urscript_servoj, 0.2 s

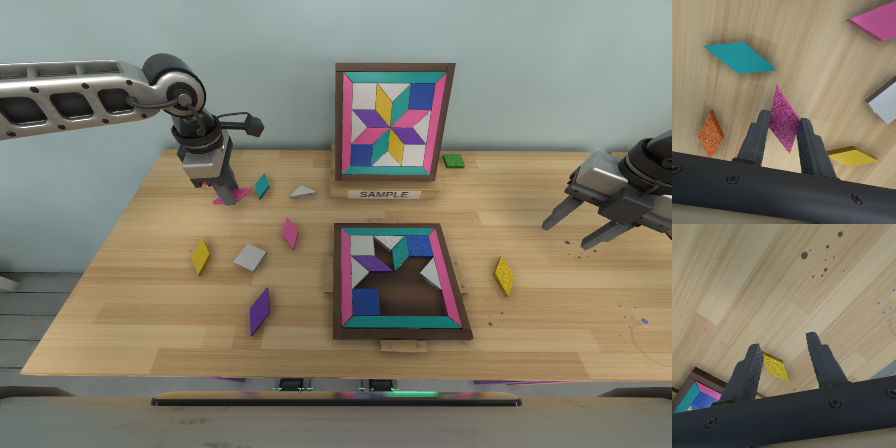R joints 55 88 -57 121 -92 89 -109, 330 -380 952, -1 0 -100, -63 -78 0, 47. L joints 91 48 -102 102 -92 79 -31, 449 215 914, 1 0 -100, -100 -10 -1, 30. Torso joints 421. Base. Head 0 55. Camera 112 0 1283, 57 0 -82, 0 -100 0
servoj([0.9616, 1.5378, -0.9996, 2.1144, -1.6018, 1.5517, -1.8941]) # right
rq_move(145) # right
servoj([1.5960, 0.8386, -1.7732, 1.7735, -1.5985, 1.3870, -0.5356]) # left
rq_move(185) # left
set_torso([0.421])
set_base([0.000, 0.000, 0.0000])
set_head([0.0012, 0.9598])

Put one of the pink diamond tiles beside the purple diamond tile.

servoj([0.9619, 1.5388, -0.9989, 2.1152, -1.6010, 1.5518, -1.8941]) # right
servoj([1.5943, 0.7374, -1.7715, 1.8928, -1.6123, 1.3944, -0.3408]) # left
rq_move(213) # left
